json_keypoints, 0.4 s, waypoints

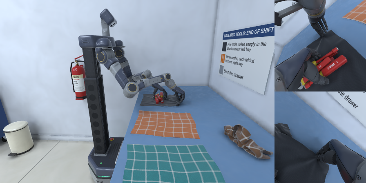R 620 -92 845, 2 7 -100, 100 6 2, 0, tips 16 48 124, 23 56 127, 4 48 126, -12 47 122, -28 49 110. L 466 -15 840, 0 -5 -100, -100 3 0, 82, tips 15 3 124, 21 -94 126, 4 -94 125, -12 -94 122, -27 -93 107. Base. Camera 420 -1226 1282, -12 95 -30, 99 11 -4
{"right": {"points": [617.9, -100.4, 965.1, 610.0, -92.3, 845.3, 630.0, -91.0, 845.7], "thumb": [16.3, 48.0, 124.2], "index": [22.6, 56.4, 127.3], "middle": [3.5, 48.2, 125.8], "ring": [-12.2, 46.9, 121.7], "little": [-28.0, 48.7, 109.6]}, "left": {"points": [466.4, -9.7, 959.4, 414.9, -13.9, 839.6, 517.3, -16.9, 839.5], "thumb": [15.3, 3.4, 124.4], "index": [20.8, -94.3, 125.5], "middle": [3.7, -93.7, 125.4], "ring": [-12.3, -94.4, 121.8], "little": [-27.4, -93.1, 107.1]}, "base": [0.0, 0.0, 0.000]}

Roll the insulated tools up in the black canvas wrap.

{"right": {"points": [616.7, -100.3, 965.9, 610.1, -92.1, 845.9, 630.1, -90.9, 846.6], "thumb": [19.2, 78.5, 108.8], "index": [19.2, 32.2, 117.2], "middle": [4.9, 39.3, 120.7], "ring": [-12.2, 47.2, 121.7], "little": [-27.9, 48.7, 109.6]}, "left": {"points": [466.3, -9.8, 959.8, 416.1, -14.0, 840.0, 516.0, -17.0, 839.9], "thumb": [15.4, 0.5, 124.4], "index": [20.7, -95.2, 125.4], "middle": [3.7, -94.7, 125.3], "ring": [-12.2, -95.1, 121.7], "little": [-27.5, -95.0, 107.2]}, "base": [-0.1, 0.5, 0.000]}
